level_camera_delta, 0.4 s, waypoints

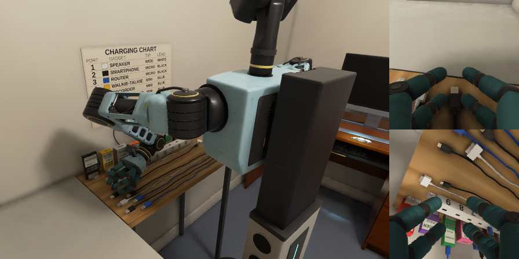R 87 443 1028, -41 91 4, -11 0 -99, 27, tips 19 -22 131, 19 22 131, -19 18 131, -19 -18 131. L -248 538 671, -49 41 -77, -84 0 54, 17, tips 19 17 132, 19 -16 131, -19 -16 131, -19 17 131. Base. Camera 579, 2 42 91, 100 -5 0

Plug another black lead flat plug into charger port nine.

R500500500500500500501i500500500m500500500r500499500 L499516501500499500500t500499500i500499500m500500500r500500500 B500500500
